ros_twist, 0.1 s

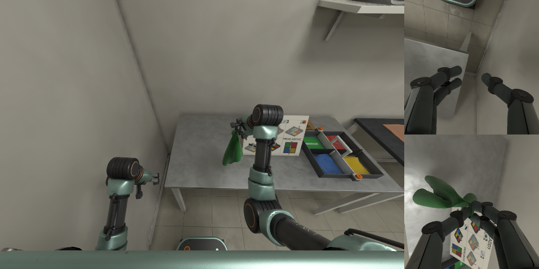R 577 -180 1179, 54 10 -84, 82 14 55, 0, tips 0 -10 146, 12 7 148, -12 4 147. L 374 252 1034, 21 0 -98, -17 98 -4, 32, tips 0 25 145, 12 -24 146, -12 -24 147. Base. Head 0 49. Camera 117 4 1656, 67 0 -75, 0 -100 0

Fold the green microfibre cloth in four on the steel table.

right_twist: {linear: {x: 0.019, y: -0.005, z: -0.010}, angular: {x: 0.00, y: 0.00, z: 0.00}}
right_gripper: {position: 0.000}
right_thumb: {thumb_x: 0.000, thumb_y: 0.000, thumb_z: 0.000}
right_index: {index_x: 0.000, index_y: 0.000, index_z: 0.000}
right_middle: {middle_x: 0.000, middle_y: 0.000, middle_z: 0.000}
left_twist: {linear: {x: 0.017, y: -0.004, z: -0.005}, angular: {x: 0.00, y: 0.00, z: 0.00}}
left_gripper: {position: 0.032}
left_thumb: {thumb_x: 0.000, thumb_y: 0.000, thumb_z: 0.000}
left_index: {index_x: 0.000, index_y: 0.000, index_z: 0.000}
left_middle: {middle_x: 0.000, middle_y: 0.000, middle_z: 0.000}
cmd_vel: {linear: {x: 0.006, y: 0.008}, angular: {z: -0.02}}
head: {pan: 0.00, tilt: 0.00}
